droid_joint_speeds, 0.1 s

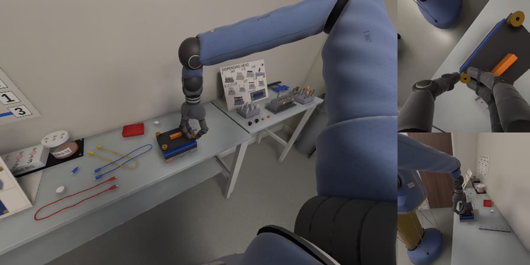R joints 122 44 -118 126 -73 16 127, 619 -222 121, 0 0 -100, 75 66 0, 13, tips 0 -18 177, 15 16 177, -15 17 178. Torso joints 618. Base. Camera 133 -39 592, 69 -29 -66, -39 -92 0

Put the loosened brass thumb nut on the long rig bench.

[0.01, 0.00, -0.01, 0.00, 0.01, -0.01, -1.78, 1.00, 0.000, 0.000, 0.000, 0.000, 0.000, 0.000, 0.000, 0.000, 0.000, 0.002, 0.000, 0.000, 0.00]
